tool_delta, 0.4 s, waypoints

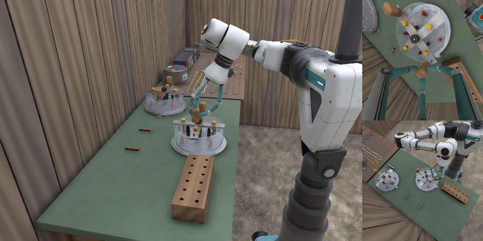R 46 425 911, -43 90 9, 17 18 -97, 29, tips 0 -22 199, 18 10 199, -18 10 199. Base. Camera 625, -1 45 89, 100 2 0

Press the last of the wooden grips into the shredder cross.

R508519530504499494485t500504500i499499500m504494498 B500499500
